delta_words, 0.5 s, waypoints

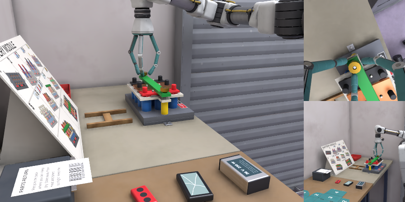R -34 210 985, 0 100 0, 78 0 -62, 36, tips 0 -25 200, 21 12 200, -21 13 199. Base. Camera 320, 0 31 95, 100 1 0

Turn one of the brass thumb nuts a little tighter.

R right 0 cw 3 close 15t500508500i494496500m505496500 B500500500
